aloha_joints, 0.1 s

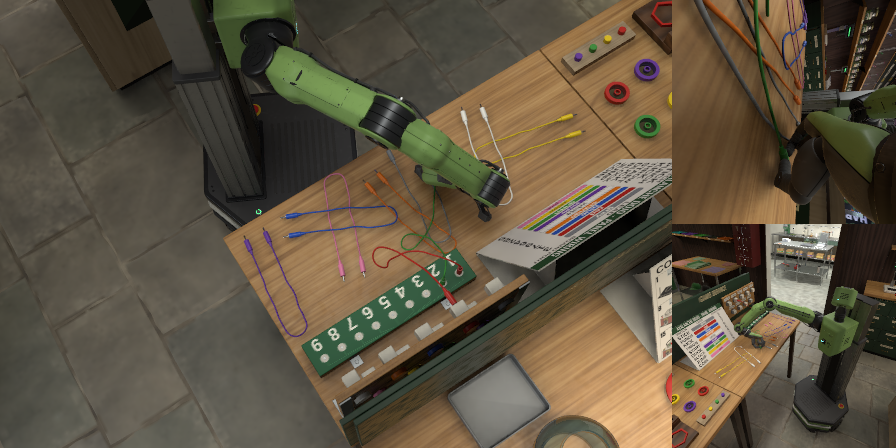R joints -62 139 67 98 -37, 431 -343 823, 9 70 -71, -99 12 0, 0, tips 18 39 104, 18 62 107, 7 44 63, -10 42 56. Torso joints 502. Base. Camera 224 -1132 2512, -2 36 -93, 100 -8 -6
[-1.074, 2.425, 1.174, 1.719, -0.644, 0.00, 0.018, 0.039, 0.104, 0.018, 0.062, 0.107, 0.007, 0.044, 0.063, -0.010, 0.042, 0.056, 0.502, 0.000, 0.000, 0.000]

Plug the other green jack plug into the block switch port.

[-1.078, 2.426, 1.170, 1.719, -0.644, 0.00, 0.021, 0.055, 0.094, 0.022, 0.045, 0.097, 0.007, 0.044, 0.063, -0.010, 0.043, 0.056, 0.502, 0.000, 0.000, 0.000]
